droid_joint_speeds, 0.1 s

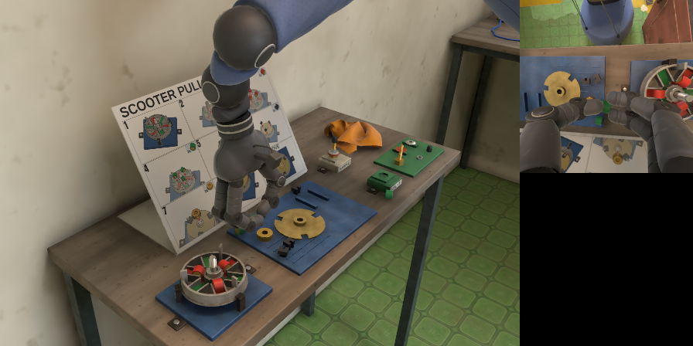R joints 125 9 -117 103 -69 38 97, 657 52 91, -16 -10 -98, 12 99 -12, 5, tips 0 -16 159, 15 9 159, -15 14 161. Torso joints 539. Base. Camera 194 655 642, 52 -68 -51, -79 -61 1

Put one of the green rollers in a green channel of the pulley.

[0.04, -0.23, -0.03, -0.13, -0.02, 0.22, -0.65, 1.00, 0.000, 0.000, 0.000, 0.000, 0.000, 0.000, 0.000, 0.000, 0.000, 0.000, 0.000, 0.000, 0.00]
